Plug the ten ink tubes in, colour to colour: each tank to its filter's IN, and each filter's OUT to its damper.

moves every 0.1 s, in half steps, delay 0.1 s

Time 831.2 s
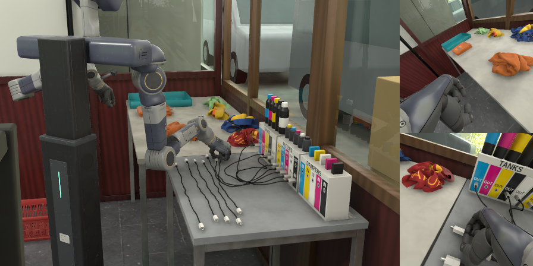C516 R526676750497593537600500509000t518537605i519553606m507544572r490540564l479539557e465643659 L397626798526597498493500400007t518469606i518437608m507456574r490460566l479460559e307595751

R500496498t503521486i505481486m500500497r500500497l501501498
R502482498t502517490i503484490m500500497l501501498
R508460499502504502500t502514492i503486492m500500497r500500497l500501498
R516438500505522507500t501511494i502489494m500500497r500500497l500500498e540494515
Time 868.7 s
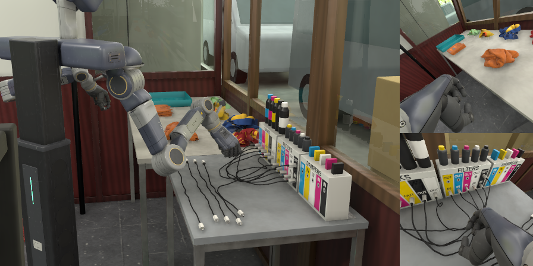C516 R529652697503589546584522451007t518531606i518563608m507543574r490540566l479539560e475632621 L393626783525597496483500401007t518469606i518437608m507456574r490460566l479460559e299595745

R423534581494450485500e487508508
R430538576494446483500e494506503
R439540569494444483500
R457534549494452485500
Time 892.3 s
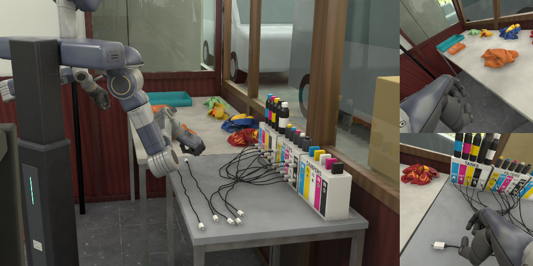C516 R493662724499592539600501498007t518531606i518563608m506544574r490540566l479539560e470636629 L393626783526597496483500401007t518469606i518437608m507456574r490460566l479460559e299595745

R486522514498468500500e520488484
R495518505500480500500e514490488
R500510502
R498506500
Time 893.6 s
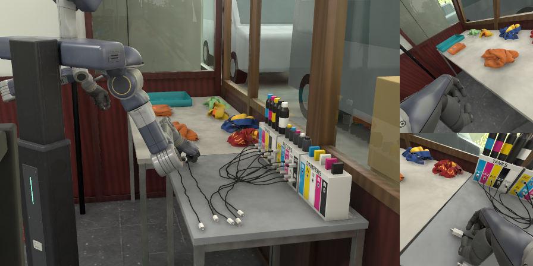C516 R489673733492593537598500521007t518531606i518563608m506544574r490540566l479539560e473635629 L393626783526597496483500401007t518469606i518437608m507456574r490460566l479460559e299595745

R498518498i501495500
R501510496i500495500
Rt500502498i500496498
Rt501512493i502487492m500500497r500500497l500500498
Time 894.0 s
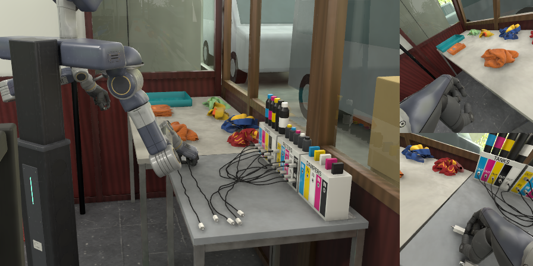C516 R488676733492593537598500521000t518535606i519557608m506544574r490540566l479539560e471635629 L393626783526597496483500401007t518469606i518437608m507456574r490460566l479460559e299595745

Rt502520487i504482486l501500497
Rt502516490i503485490m500500497r500500497
Rt501511494i500489494m500500497r500500497l501501497
Rt502509496i501491496m500500497r500500497
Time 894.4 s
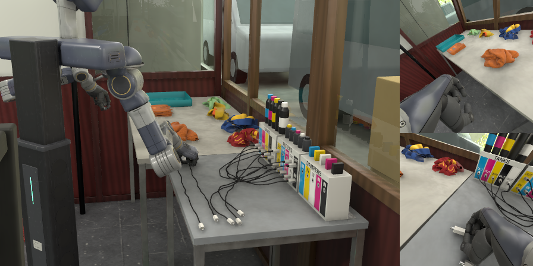C516 R489676733492593537598500521000t517538604i519554606m507544571r490540563l479539557e471635629 L393626783526597496483500401007t518469606i518437608m507456574r490460566l479460559e299595745

Rm500500497r500500497l500500498
Rt502510495i501489495m500500497r500500497l500500498
R500496498
R504482499t502511494i501489494m500500497r500501497l500501498e512494504
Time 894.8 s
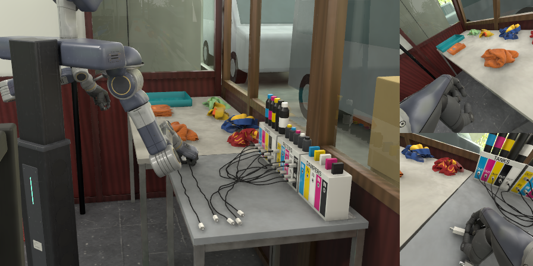C516 R489676733492593537598500521000t517538605i519554607m507544567r490540559l479540554e471635629 L393626783526597496483500401007t518469606i518437608m507456574r490460566l479460559e299595745

R511464495500504500500e515494506
R522446489502520502500t502512494i502489493m500500497l500501498e506498515
R533432478501536504500m500501498r499501499e503502525
R549426464501548504500e505500525
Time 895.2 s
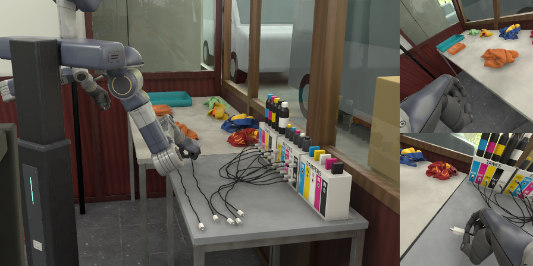C516 R492667731495592538599501511000t517538606i520553608m507544564r491541557l479541552e473635630 L393626783526597496483500401007t518469606i518437608m507456574r490460566l479460559e299595745

R565428450501554504500t502514492i502486491m500501499r499501499l500501499e511496522
R576440439502554502500t503517490i503484489r500501499e516492514
R581452432502552502500t503519488i503482487e517490506
R586464428501550504500t504521485i504480485e518490500
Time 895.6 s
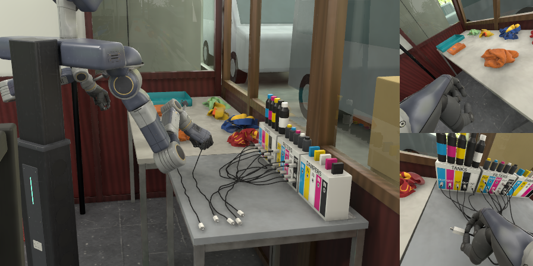C516 R507653720508592539596504472000t517538606i519553607m507545563r490542556l478542551e475634634 L393626783526597496483500401007t518469606i518437608m507456574r490460566l479460559e299595745

R586472428501548504500t504521486r500501500e518488498
R588480427502548502500t503517490i503484490m500501499r500501499l500501499e519488496
R588486427502546502500t502513493i502488493m500501498e521486495
R590490427502546502500t502512493i502489493m500500499e525484497
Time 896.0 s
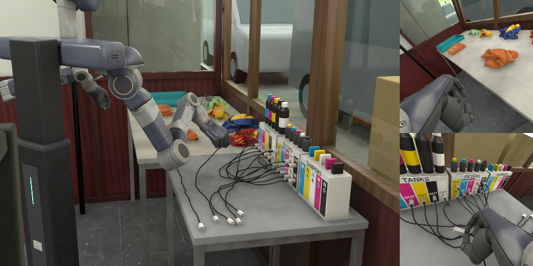C516 R527647704519592535579507439000t517538606i519553608m507546562r490543555l478542550e479632634 L393626783526597496483500401007t518469606i518437608m507456574r490460566l479460559e299595745

R590494427502548502500l500499500e526482501
R592500431501548504500e529478506
R591504433501550504500e535474513
R593510437502554502500t503514492i503487491m500500501l501500501e540468521
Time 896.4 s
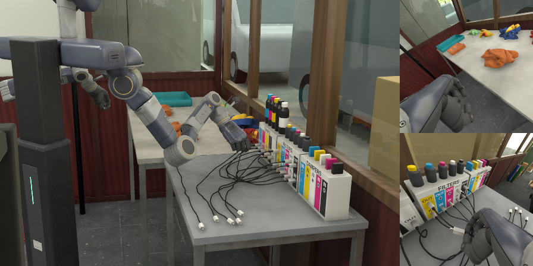C516 R548647689528592528552510415000t517538606i519553608m507545561r490543555l478542550e484628634 L393626783526597496483500401007t518469606i518437608m507456574r490460566l479460559e299595745

R590514445502556502500t503516490i503485489r500500501e545462530
R574514461502550502500t504519488i504483487
R553514477502542502500t504521486i504481485
R538512489500526502500t505523484i505479484
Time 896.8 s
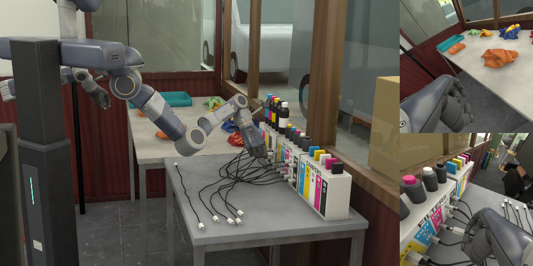C516 R566650678534592517516512402000t517538606i519553608m507545562r490543556l478542551e493620639 L393626783525597496483500401007t518469606i518437608m507456574r490460566l479460559e299595745

R525510493500512500500t505525482i505477482
R515506496t505523484i505478483
R506502499t504520487i504482487m500500499r499501499l500500499
Rt503516491i503485490m500501498r499501498l500501498
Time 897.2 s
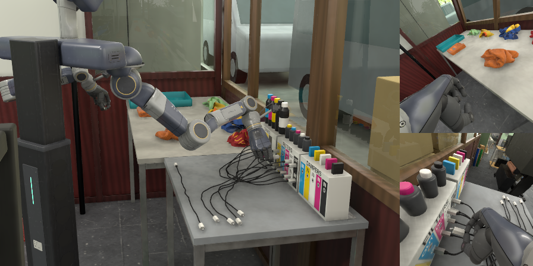C516 R571652677535593514506513401000t516539606i519553608m507545562r490543556l478542551e496616644 L393626783526597496483500401007t518469606i518437608m507456574r490460566l479460559e299595745

Rt503512493i503488493m500500499l500501499
hold
Ri503488492m500499501r500500501l500499501
R502500498500502502500
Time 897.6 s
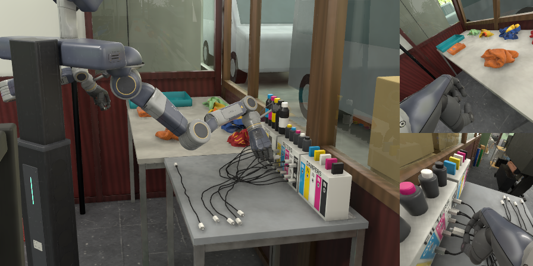C516 R571652677535593514507513401000t516538606i519553608m507545561r489544555l478543550e496616644 L393626783525597496483500401007t518469606i518437608m507456574r490460566l479460559e299595745

R514502500498506514500
R524502501497510522500
R520500503498508516500t503514492i503487491m500500501r500499500
R512498502499502506500
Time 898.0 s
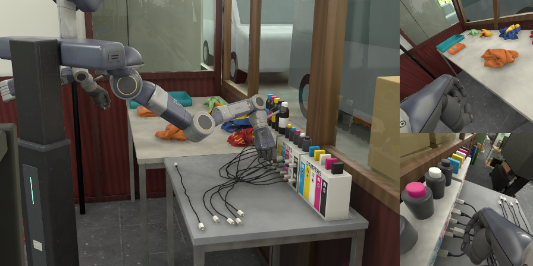C516 R575653678526596511500511401000t516538606i519553608m507545562r490544556l477542550e500610649 L393626783525597496483500401007t518469606i518437608m507456574r490460566l479460559e299595745

R506498499l501500500
R506498499t503513493i503488492
R506498501
R506498501
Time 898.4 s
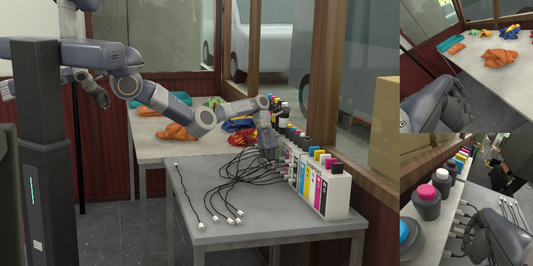C516 R576653678525596511500511401000t516538606i519553608m507545562r490543556l478542550e502607652 L393626783526597496483500401007t518469606i518437608m507456574r490460566l479460559e299595745

R506498501501500496500
R508496503501500494500t503516491i503486490
R510496501501500494500t504518489i504483488
R510494501503500494500t505520487i505481486
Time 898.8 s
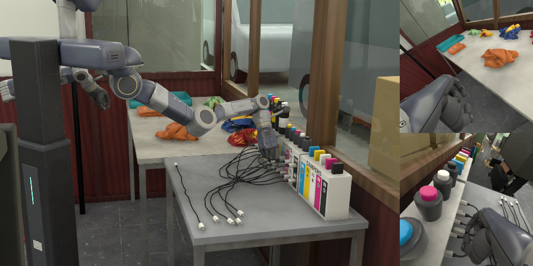C516 R577653678527596511500511401000t515538606i519553608m507545563r490543556l478542550e502606653 L393626783526597496483500401007t518469606i518437608m507456574r490460566l479460559e299595745

R510494501503500494500t506522485i505479484
R510496501501500494500t506524482i505478481
R510494501t507525481i506477480
hold
